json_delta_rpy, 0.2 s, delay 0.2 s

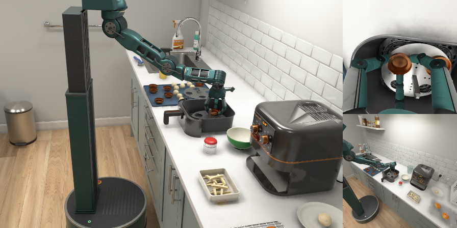R 627 -96 57, 0 9 -100, -24 -97 -9, 50, tips 0 -34 151, 28 16 152, -29 17 152. Base. Camera 255 -1823 878, 7 90 -44, 100 -5 5

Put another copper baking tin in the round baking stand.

{"arm": {"position": {"x": 0.1, "y": 0.2, "z": -0.7}, "grip": 0.24}}
